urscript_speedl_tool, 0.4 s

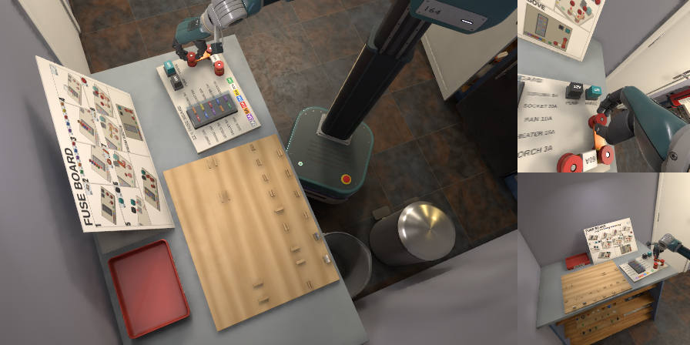R -112 987 674, -1 100 0, -100 -1 9, 19, tips 15 30 124, 25 63 125, 6 65 125, -10 41 58, -21 40 53. Base. Camera 1045, 8 95 31, 100 -8 0

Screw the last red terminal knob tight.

speedl(in_tool([-0.001, 0.000, 0.001, -0.01, -0.01, 0.43]), a=5)
rq_move(244)
set_thumb([0.000, 0.000, 0.000])
set_index([0.000, 0.000, 0.000])
set_middle([0.000, 0.000, 0.000])
set_ring([-0.002, 0.003, -0.005])
set_little([-0.001, 0.002, -0.005])
set_base([0.000, 0.000, 0.000])
